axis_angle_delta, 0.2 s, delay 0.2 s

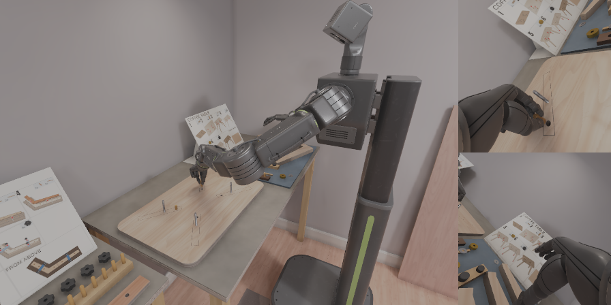R 419 -282 189, 49 15 -86, 82 25 52, 81, tips 13 -10 103, 18 89 104, 3 90 105, -11 90 102, -24 88 86. L 555 201 57, 0 0 -100, -90 44 0, 1, tips 13 -32 104, 21 -45 106, 5 -47 105, -8 -35 47, -18 -35 43. Base. Camera -43 958 605, 47 -79 -39, -86 -51 -1

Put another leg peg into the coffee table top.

right position: 0.0 0.0 0.0; rotation: 0.46 -0.88 -0.12 0.1; index: 0.0 0.0 0.0; middle: 0.0 0.0 0.0; ring: 0.0 0.0 0.0
left position: -0.1 0.0 -0.3; gripper: 0.0; thumb: 0.1 -0.9 -0.3; index: -0.2 0.6 -0.3; middle: 0.0 0.4 -0.2; ring: -0.1 -0.1 0.0; little: 0.1 0.1 0.1
base: 0.0 0.0 0.0
